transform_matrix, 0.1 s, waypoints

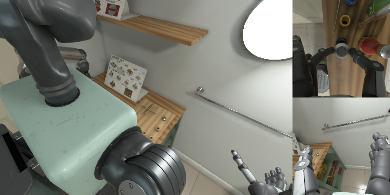R 408 -462 354, 91 35 -21, 30 -92 -25, 126, tips 0 -75 145, 23 74 147, 0 74 147, -23 74 147. L 373 682 128, -1 33 -94, 100 -5 -3, 30, tips 0 26 145, 23 -89 140, 0 -22 145, -23 -78 145. Base. Camera -4 -272 851, 58 45 -68, 64 -76 4
right matrix: 0.281 0.297 0.913 0.408 -0.167 -0.921 0.351 -0.462 0.945 -0.251 -0.209 0.354; gripper: 0.126; thumb: 0.000 -0.075 0.145; index: 0.023 0.074 0.147; middle: 0.000 0.074 0.147; ring: -0.023 0.074 0.147
left matrix: 0.057 0.998 -0.008 0.373 0.942 -0.051 0.331 0.682 0.330 -0.027 -0.944 0.128; gripper: 0.030; thumb: 0.000 0.026 0.145; index: 0.023 -0.089 0.140; middle: 0.000 -0.022 0.145; ring: -0.023 -0.078 0.145
base: 0.000 0.000 0.000

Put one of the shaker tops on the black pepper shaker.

right matrix: 0.284 0.308 0.908 0.408 -0.165 -0.917 0.363 -0.462 0.945 -0.253 -0.209 0.353
left matrix: 0.058 0.998 -0.009 0.371 0.940 -0.052 0.337 0.694 0.336 -0.028 -0.941 0.125; gripper: 0.014; thumb: 0.000 0.016 0.142; middle: 0.000 -0.009 0.141
